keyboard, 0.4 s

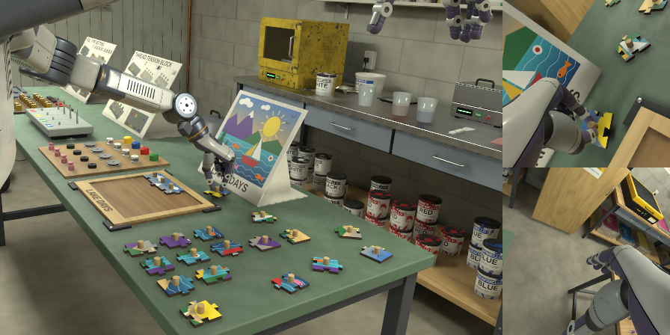R 206 9 629, 0 100 0, 97 0 26, 96, tips 15 -12 123, 21 106 124, 4 106 125, -13 107 122, -28 104 102. L -52 445 1201, 0 100 1, -100 0 -8, 1, tips 15 -34 124, 16 -55 126, 7 -44 70, -10 -40 62, -21 -40 56. Camera 478, 2 31 95, 100 -7 0

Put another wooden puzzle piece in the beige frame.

L> a65 r21 s16 e15 x1 thumb 0 4 2 index -1 -4 2 middle 0 0 -3 ring 0 -1 -2 little 0 0 -3
